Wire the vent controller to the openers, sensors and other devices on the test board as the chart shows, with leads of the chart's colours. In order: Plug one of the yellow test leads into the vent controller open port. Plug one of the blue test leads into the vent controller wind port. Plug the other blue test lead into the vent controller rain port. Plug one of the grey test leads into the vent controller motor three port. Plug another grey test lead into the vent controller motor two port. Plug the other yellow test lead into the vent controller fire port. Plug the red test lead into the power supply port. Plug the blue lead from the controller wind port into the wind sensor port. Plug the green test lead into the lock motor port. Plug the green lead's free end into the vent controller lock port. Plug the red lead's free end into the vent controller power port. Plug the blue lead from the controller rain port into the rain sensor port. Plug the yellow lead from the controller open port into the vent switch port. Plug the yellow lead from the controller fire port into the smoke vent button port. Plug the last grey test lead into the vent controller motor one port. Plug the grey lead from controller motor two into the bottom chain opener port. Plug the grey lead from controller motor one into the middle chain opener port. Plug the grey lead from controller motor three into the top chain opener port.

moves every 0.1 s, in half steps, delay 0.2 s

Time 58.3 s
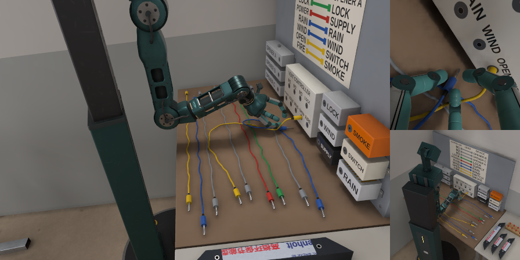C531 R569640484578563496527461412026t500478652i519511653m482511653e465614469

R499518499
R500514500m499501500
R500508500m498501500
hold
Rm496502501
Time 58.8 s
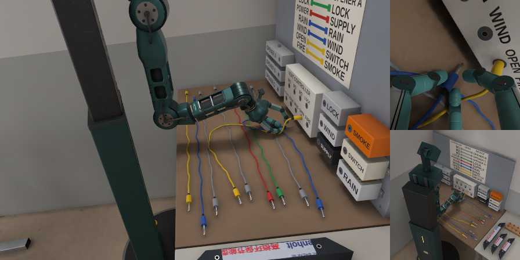C531 R569644482578563496527461412025t500478652i519511653m483510652e465613469

hold
Rm495503502
Ri498499500m497502502
R500504500t500501500i497498499m500500501
R501506499t500500501i499499500m499501501
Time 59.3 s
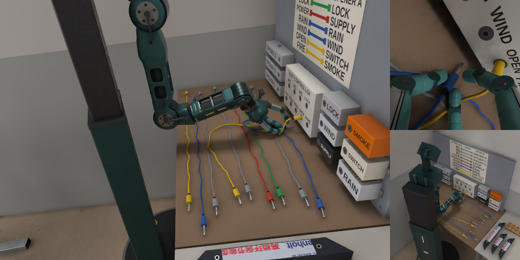C531 R569644481578563496527461412025t500478652i519511653m483510651e465614469

R503506497t500504501i495497500m503498501
Rt500505500
Rt500506500i495497500m503498501
Rt500503499i498499499m501500500
Rt500506497i494497497m506497497
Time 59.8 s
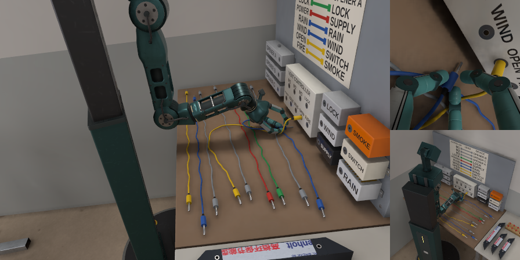C531 R570645481578563496527461412017t500481653i514508653m486508652e465614469

Rt500507497i494496497m507496497
hold
hold
hold
R499496501
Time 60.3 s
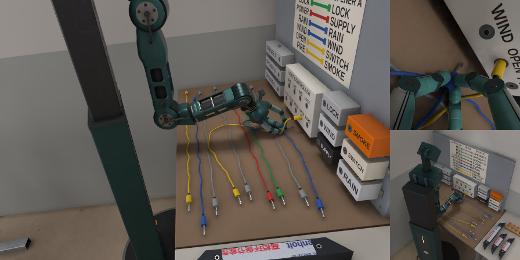C531 R570645481578563496527461412009t500483653i507504650m488507652e465614469

R497486500
R494470503
R495452509500500497500
R493432516500500494500
R495416523
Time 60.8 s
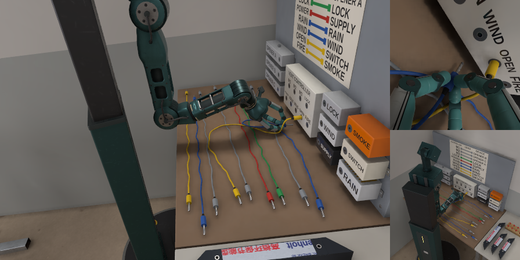C531 R569641482578563496527461412009t500484653i506504650m487507653e465614469

R495412526501500496500
R499424524501500496500
R502466518
R506506514500500497500
R506540508498500496500
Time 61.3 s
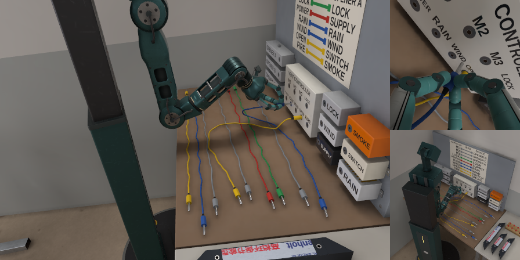C531 R568621487580559496525460412009t500484653i506504650m487507653e469613469

R506554505500500494500
R506546503
R504530501
R503514500
hold
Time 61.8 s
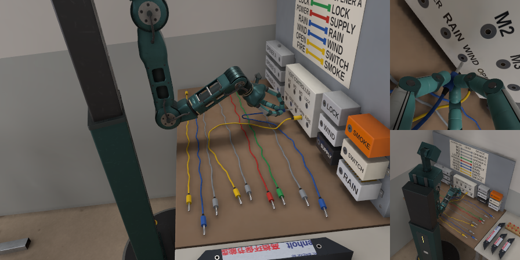C531 R570630489582557496524459412009t500484653i506503650m487507653e465614469

hold
hold
R507498501
R514496502
R517498502
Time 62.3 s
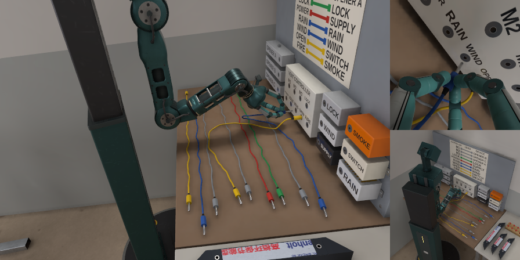C531 R570632489582557496524460412009t500484653i506503650m487507653e465614468

R518500501
R518500501
R518498501
hold
R504500501
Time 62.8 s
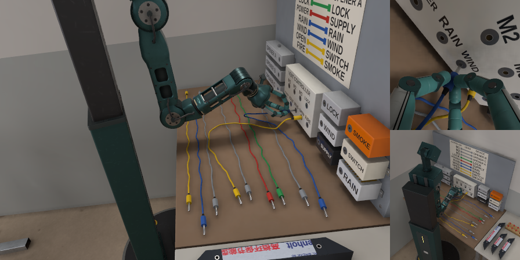C531 R574631489582557496524460412009t500484653i506503650m487507653e469613469

hold
hold
R501500499
Rt500509496i496498498m510494494
Rt500515493i490494493m517490490
R503502500t500518491i487492491m521488487
